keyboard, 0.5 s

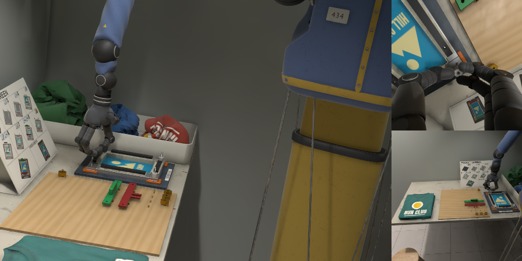R -247 730 2028, -4 100 -5, -65 -7 -75, 5, tips 0 -16 158, 15 12 160, -15 10 160. Camera 803, 4 28 96, 99 -15 0

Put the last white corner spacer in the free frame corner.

> a1 f9 s1 x5
